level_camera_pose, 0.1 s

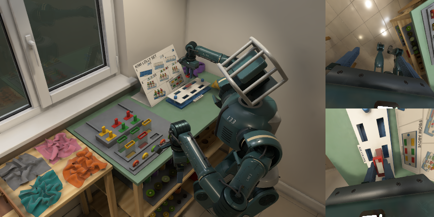R 184 982 1677, -1 100 -1, -74 0 67, 21. L 66 886 778, 0 100 0, -7 0 100, 110. Base. Camera 1136, 0 60 80, 100 0 0
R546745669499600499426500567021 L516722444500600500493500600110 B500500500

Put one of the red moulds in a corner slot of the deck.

R552746681500600499426500567000
